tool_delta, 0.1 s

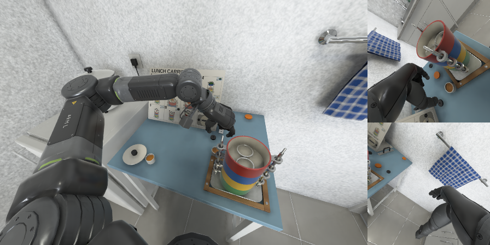R 465 181 -6, 0 100 0, 32 0 95, 96, tips 15 -12 123, 21 106 124, 4 106 125, -13 107 122, -28 104 102. L 103 345 317, 3 97 26, -94 -6 33, 35, tips 15 -12 125, 15 -81 125, 6 -44 74, -10 -40 66, -21 -39 60. Base. Head 34 35. Camera 1282, -6 66 75, 100 8 0

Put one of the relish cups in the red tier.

R500500500 L513498544500500500501t500500500i500500500m500500501r499500500l500500501 B500500500
